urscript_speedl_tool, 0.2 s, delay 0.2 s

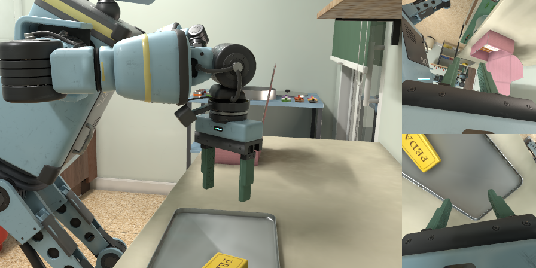R 47 248 723, 0 100 2, -72 -1 70, 72. L -16 122 1632, -3 64 -77, 100 4 0, 36. Base. Camera 1168, 0 21 98, 100 -2 0

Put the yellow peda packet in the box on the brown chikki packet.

speedl(in_tool([0.222, -0.141, 0.017, -0.01, 0.03, -0.51]), a=5) # right
rq_move(89) # right
speedl(in_tool([0.000, 0.000, 0.000, 0.00, 0.00, 0.00]), a=5) # left
rq_move(171) # left
set_base([0.000, 0.000, 0.00])
